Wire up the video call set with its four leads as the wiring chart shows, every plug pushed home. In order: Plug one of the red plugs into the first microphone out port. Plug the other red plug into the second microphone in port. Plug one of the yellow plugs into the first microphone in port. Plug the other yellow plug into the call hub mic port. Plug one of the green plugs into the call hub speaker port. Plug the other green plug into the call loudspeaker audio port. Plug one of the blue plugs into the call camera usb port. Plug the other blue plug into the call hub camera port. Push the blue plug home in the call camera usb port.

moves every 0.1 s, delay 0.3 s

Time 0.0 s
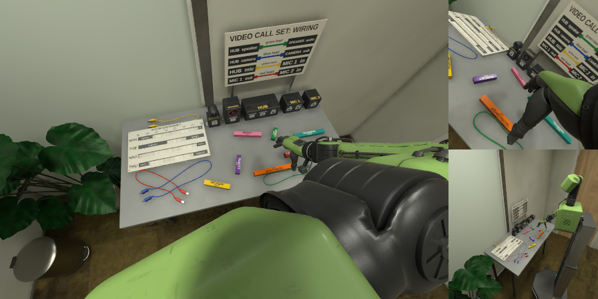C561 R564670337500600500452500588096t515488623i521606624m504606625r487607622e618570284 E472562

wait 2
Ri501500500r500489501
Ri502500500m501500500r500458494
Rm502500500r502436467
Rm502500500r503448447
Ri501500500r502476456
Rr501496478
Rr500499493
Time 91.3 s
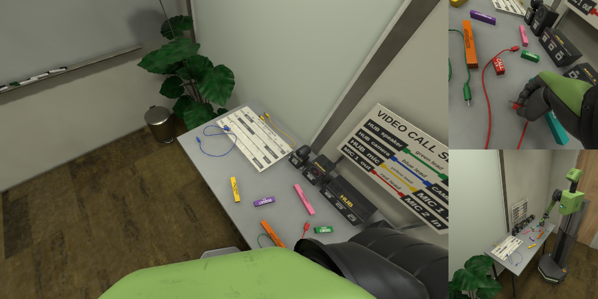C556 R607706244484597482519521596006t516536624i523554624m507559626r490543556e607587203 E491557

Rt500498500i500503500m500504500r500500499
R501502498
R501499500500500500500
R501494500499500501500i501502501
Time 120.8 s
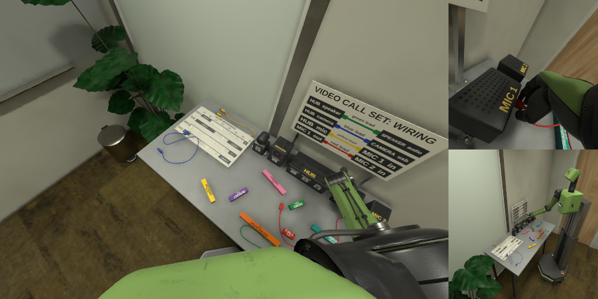C556 R633701307512599501577491437017t515531625i524563626m506563625r490540566e590619261 E491557

Rt501509497i499493498m500497498r500500499
Rt502517494i498489497m500493497r500500497
Rt502522491i498487495m499490495
Rt502521492r500500497
Rt502521492i498486495r500500497
Ri497486496
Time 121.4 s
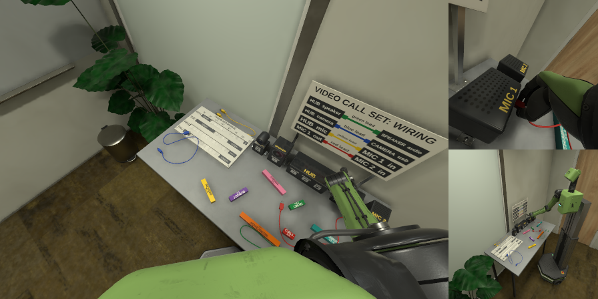C556 R633701307512599501577491437011t515534624i524561626m506560625r490540564e590619261 E491557

Rr500500497
hold
Rt503525490i497484494m500490496r500501497
R499500502500504500500t505537481i496477490m500484492
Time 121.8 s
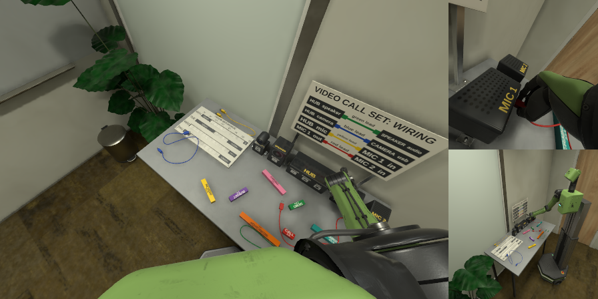C556 R633701307512599501577491437009t515535624i525562626m505558624r490540560e590619261 E491557

R499499505499508499500t506540477i495475489m500482490
R500499508500508500500t506541477r500501499
R501499510500506500500m498481490
R502499509500504500500i493475489r499501499
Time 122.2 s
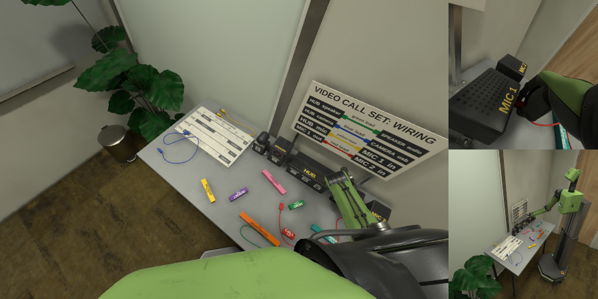C556 R633701308513599499573490432008t515536624i529560626m507558624r490541558e589619264 E491557

R502498510501502500500t508541477r499501499
hold
R503498511i491475489m499478488r500501499
R504498511502499500500
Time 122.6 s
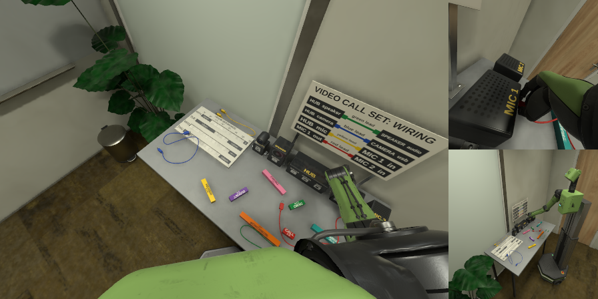C556 R633701309513599497567489427007t513537624i528560626m505559625r490542556e588618270 E491557

R504499512
R505499512
hold
R506499513
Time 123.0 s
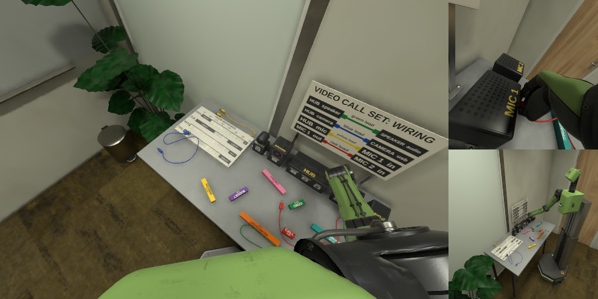C556 R634701309513599497567489426007t512537623i527560626m507559625r490543556e588618271 E491557

R506498513
R506498513
hold
R506498511502496500500
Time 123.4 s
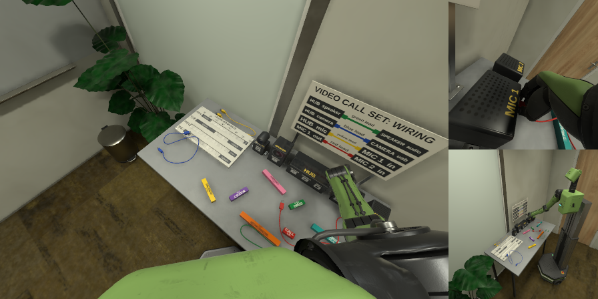C556 R634701310513599497567489426007t512537623i526560626m507559625r490543556e588618272 E491557

R505498509502494500500
R504498507502494500500
R502499505502494500500
R502499505
hold
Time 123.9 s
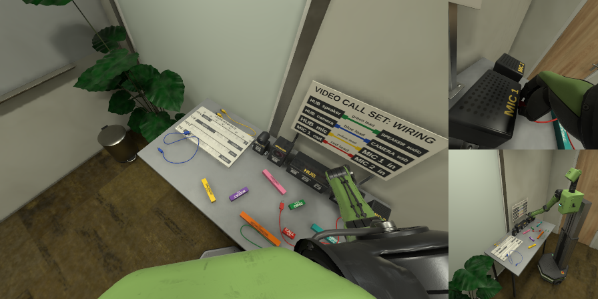C556 R634701309513599497569489429008t513537624i526561626m507559625r490543556e589619269 E491557

hold
R502499504t507538480i493476490m498481490r500500501
R501500502t504520492i496487495m499492495r500498504
R500500501t502498499i497500498m499504499r500497509
Rt501490501i497505499m500509500r500499507
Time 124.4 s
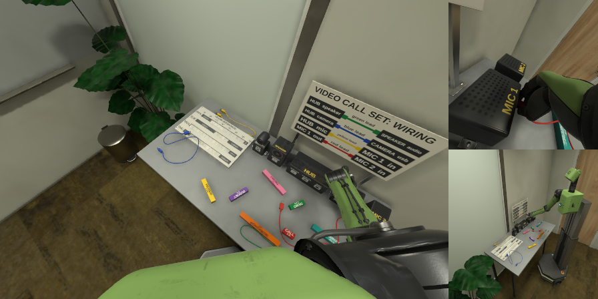C556 R633701308513599499572490431008t514537624i527561626m507558625r490543556e589619266 E491557

R500500500t501489501i498505499m500509501r500499506
R499499499t501490501i498505499m501508501
R499495497499500499500t500497500i499502500
R497489495499500498500m501500500
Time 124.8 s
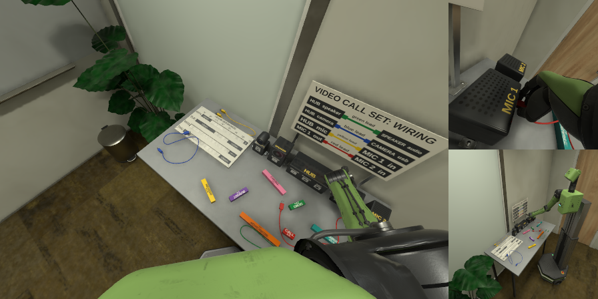C556 R633701308513599499572490432017t515532624i525565625m506564625r490541564e589619264 E491557

R493481491499499496500m500498500
R489476486499499495500t500501500i500499500
R483477481499499496500
R480481477499499497500
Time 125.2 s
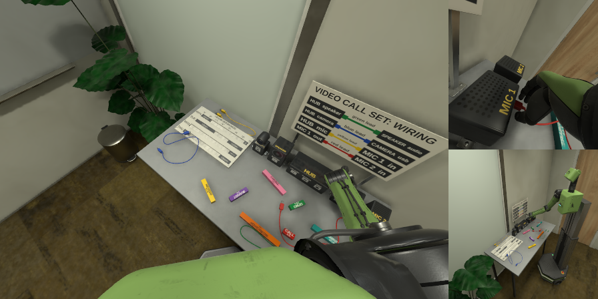C556 R632698306515599499572488432027t515526624i524568625m507568625r490540566e591619259 E491557

R484488481
R491495488500500499500
R496499495
hold
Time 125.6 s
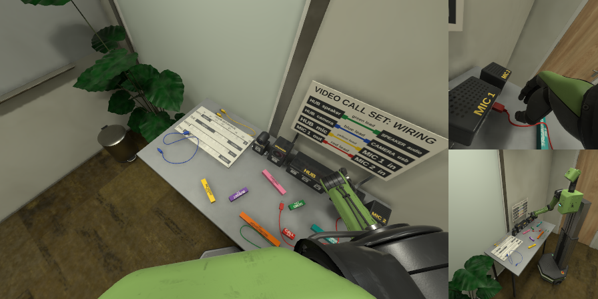C556 R625688298521598498573483434025t515527624i524567625m507567625r490540566e594618248 E491557

hold
R499500500
hold
hold
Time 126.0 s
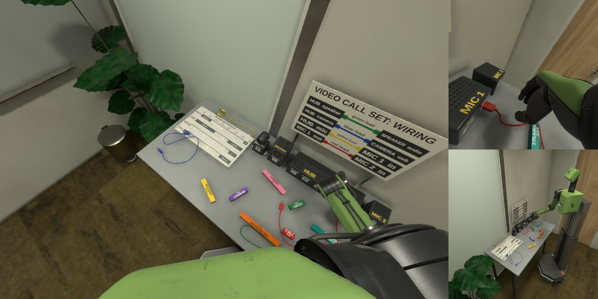C556 R624688296522598498573482433025t515527624i524567625m507567625r490540566e594617246 E491557

hold
hold
R489489499499500500500t500501500
R478479496
R470485494500500502500
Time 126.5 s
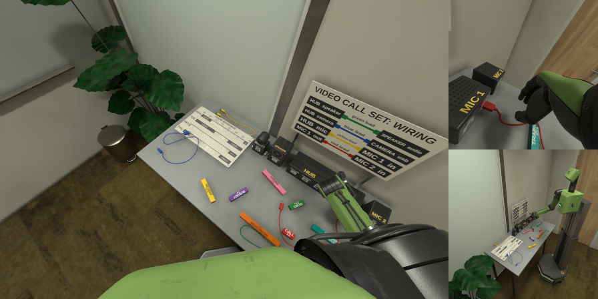C556 R623688296522598498573482433025t515527624i524567625m507567625r490540566e594617246 E491557

R468497493502499504500
R479502495501500504500
hold
hold
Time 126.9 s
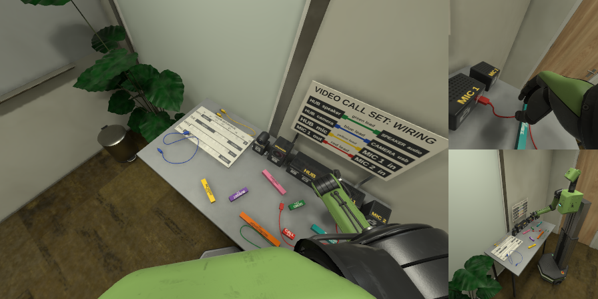C556 R612682294519598499574485434024t515528624i524567625m507567625r490540566e592618242 E491557

R500501501500500500500
hold
B500500508
B500500523
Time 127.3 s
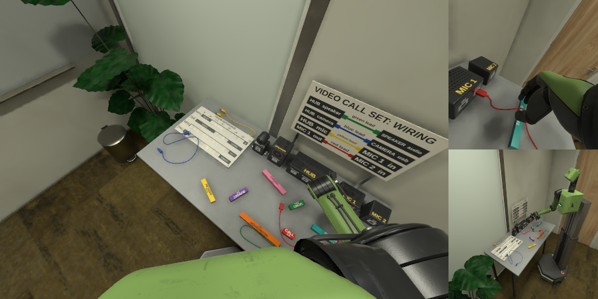C556 R610683293518598499573486434024t515528624i524567625m507567625r490540566e591619241 E491557

B500500540
B500500553
R499499502 B500500562
B500500568
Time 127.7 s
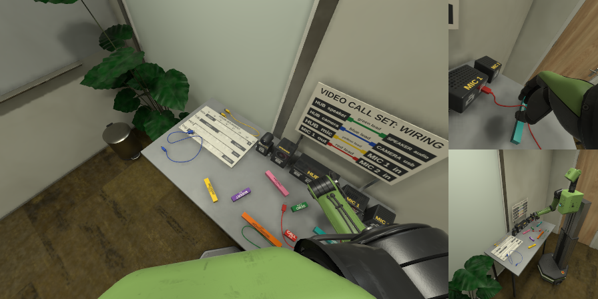C556 R610683294518598499573486434024t515528624i524567625m507567625r490540566e591619242 E491557

R499500500500499500500 B500500570
R500500500 B500500567
B500500559
B500500548
